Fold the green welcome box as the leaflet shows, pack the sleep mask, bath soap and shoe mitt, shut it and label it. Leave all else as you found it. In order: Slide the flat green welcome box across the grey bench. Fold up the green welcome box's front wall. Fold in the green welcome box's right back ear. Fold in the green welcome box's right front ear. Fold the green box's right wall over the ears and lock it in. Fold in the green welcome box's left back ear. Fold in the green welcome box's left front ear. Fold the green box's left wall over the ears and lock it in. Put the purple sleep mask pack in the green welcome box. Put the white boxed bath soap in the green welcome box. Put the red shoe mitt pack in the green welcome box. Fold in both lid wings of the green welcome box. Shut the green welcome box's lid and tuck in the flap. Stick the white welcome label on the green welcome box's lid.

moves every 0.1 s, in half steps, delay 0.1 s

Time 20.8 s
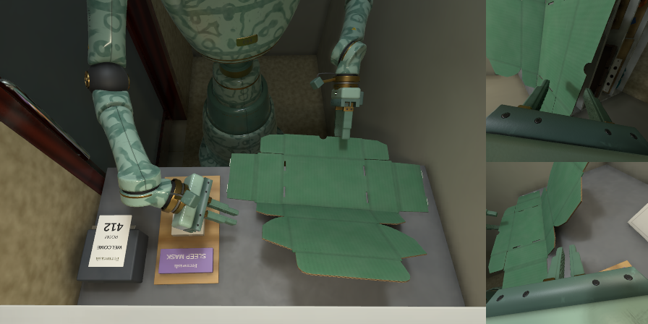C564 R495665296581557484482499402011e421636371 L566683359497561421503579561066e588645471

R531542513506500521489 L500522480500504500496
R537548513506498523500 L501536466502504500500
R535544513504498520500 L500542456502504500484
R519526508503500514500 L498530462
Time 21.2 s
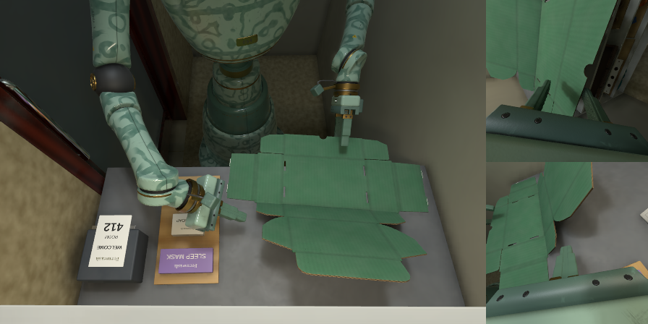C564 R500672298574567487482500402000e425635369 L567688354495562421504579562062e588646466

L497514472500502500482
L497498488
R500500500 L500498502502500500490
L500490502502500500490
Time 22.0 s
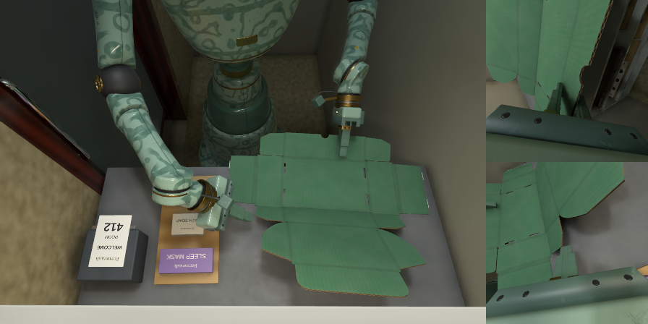C564 R503676299569571488482501402000e428635368 L566688347493561421505579561018e588646460

L500496504518498498494
L500494504528498497494e499502470
L497496508538496498500
L497496508542494498500
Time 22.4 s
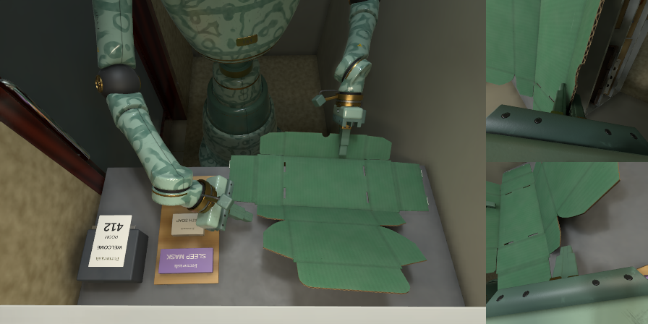C564 R503676299569571488482500402000e428635368 L566687348495570428504572569005e589646456

L497498506542494498500
L497498506544496498500
L497498506542496498500
L498500504532496499500
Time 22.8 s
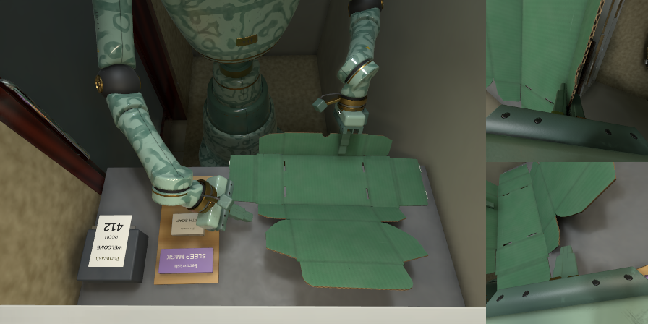C564 R503676299569571488482501402000e428635368 L565686349498588453502547588004e587646443

L498502504522496500500
L500502504
hold
hold
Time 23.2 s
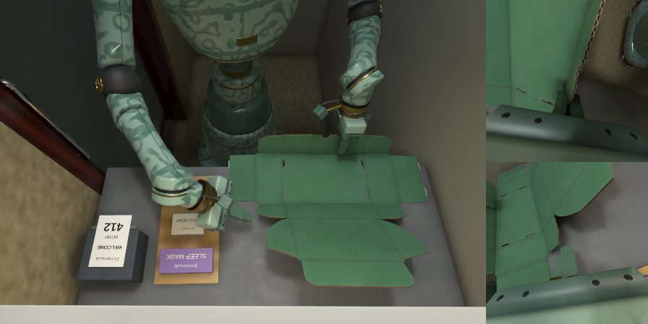C564 R503676299569571488482501402000e428635368 L565686350500595468501532595004e584646436

R508508499
R517518494
R527528488
R533534489498502498500
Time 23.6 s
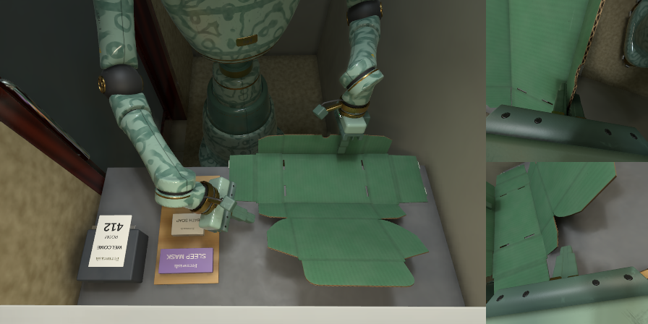C564 R504678298569571488482501402000e430635368 L565686350500595468501532595004e584646436

R529516509
R521494532 L500502500502500500500
R518476544e483524529
R521468550
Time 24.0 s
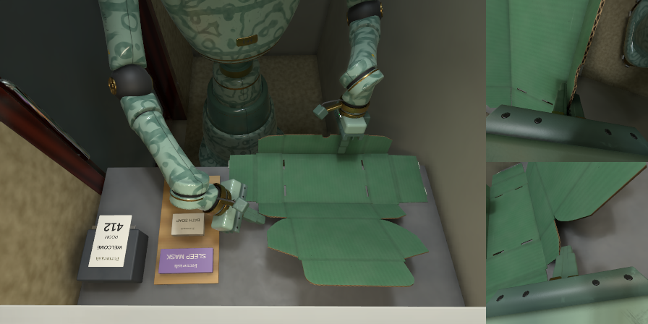C564 R511681300570570487481500402000e434636369 L565686350500595468501532595003e584646436

R534468545
R545470534
R556478525
R561486516
